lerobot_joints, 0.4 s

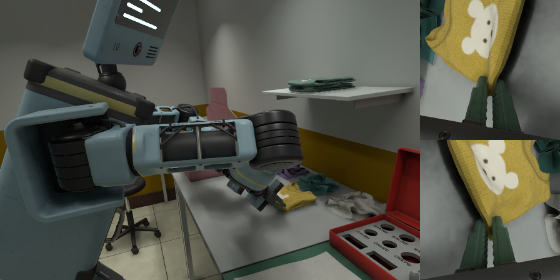R joints 119 18 -121 102 34 -57 23, 574 -36 25, 65 16 -74, 75 -5 66, 8. L joints 111 26 -112 108 30 -69 22, 560 83 25, 67 -5 -74, -74 -16 -66, 8. Torso joints 396. Base. Camera 156 -747 466, 26 94 -24, 95 -29 -10
{"right_j1.pos": 118.8, "right_j2.pos": 17.7, "right_j3.pos": -121.4, "right_j4.pos": 102.4, "right_j5.pos": 33.7, "right_j6.pos": -56.7, "right_j7.pos": 23.2, "right_grip.pos": 7, "left_j1.pos": 111.1, "left_j2.pos": 26.0, "left_j3.pos": -112.3, "left_j4.pos": 108.4, "left_j5.pos": 30.1, "left_j6.pos": -68.9, "left_j7.pos": 21.8, "left_grip.pos": 8, "t1.pos": 395.6, "forward.pos": 0.0, "left.pos": 0.0, "turn_left.pos": 0.0}

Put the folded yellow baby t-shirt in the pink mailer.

{"right_j1.pos": 120.9, "right_j2.pos": 17.7, "right_j3.pos": -121.6, "right_j4.pos": 102.8, "right_j5.pos": 37.4, "right_j6.pos": -55.7, "right_j7.pos": 22.0, "right_grip.pos": 7, "left_j1.pos": 112.5, "left_j2.pos": 26.5, "left_j3.pos": -111.5, "left_j4.pos": 108.9, "left_j5.pos": 33.5, "left_j6.pos": -68.7, "left_j7.pos": 20.0, "left_grip.pos": 7, "t1.pos": 396.3, "forward.pos": -0.1, "left.pos": 0.2, "turn_left.pos": 0.0}
